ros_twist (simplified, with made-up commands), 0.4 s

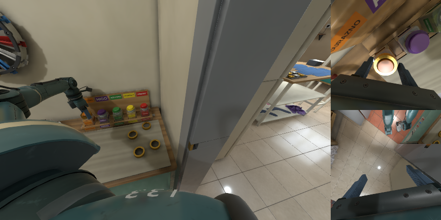R 348 -229 1291, 0 0 -100, 0 100 0, 110. L 319 721 923, -1 0 -100, -16 -99 1, 68. Base. Head 29 40. Camera 104 41 1391, 67 36 -64, 48 -88 0

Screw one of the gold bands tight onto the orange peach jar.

right_twist: {linear: {x: 0.000, y: 0.000, z: 0.000}, angular: {x: 0.00, y: 0.00, z: 0.00}}
right_gripper: {position: 0.110}
left_twist: {linear: {x: 0.001, y: 0.000, z: 0.000}, angular: {x: 0.00, y: 0.00, z: 0.06}}
left_gripper: {position: 0.068}
cmd_vel: {linear: {x: 0.000, y: 0.000}, angular: {z: 0.000}}
head: {pan: 0.00, tilt: 0.00}
